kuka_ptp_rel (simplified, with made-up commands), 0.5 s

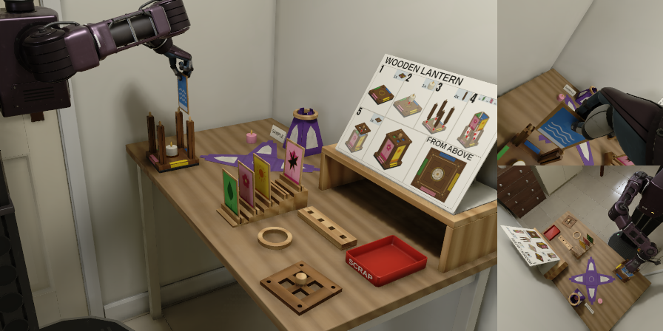R joints 100 -7 -105 84 -121 79 -78, 520 165 1087, 9 2 -100, 99 -6 9, 0, tips 13 34 104, 20 45 105, 5 45 105, -8 33 49, -17 32 45. Torso joints 760. Base. Camera -144 -1269 1512, 49 76 -42, 84 -54 1

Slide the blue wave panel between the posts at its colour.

PTP_REL {A1 -3.39, A2 0.29, A3 1.74, A4 -0.28, A5 -3.42, A6 1.66, A7 -0.71}
